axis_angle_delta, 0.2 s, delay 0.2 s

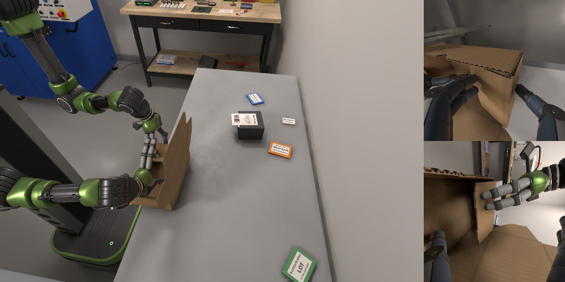R 533 21 102, 15 96 -23, -13 25 96, 126, tips 0 -92 136, 12 102 128, -12 102 129. L 503 96 68, 30 -44 -85, 17 90 -40, 62, tips 0 44 145, 12 -37 146, -12 -35 146. Base. Camera 803 -412 753, -11 65 -75, 99 17 0

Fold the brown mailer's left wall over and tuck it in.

right position: -0.1 0.1 -1.0; rotation: 0.83 0.52 0.19 1.3; thumb: 0.0 -1.6 -1.8; index: 0.0 0.0 0.0; middle: 0.0 0.0 0.0
left position: 0.3 -0.2 -0.2; rotation: 0.86 0.05 0.50 1.5; gripper: 4.8; thumb: 0.0 -0.4 0.0; index: 0.0 0.1 0.0; middle: 0.0 -0.1 0.0
base: 0.0 0.0 0.0
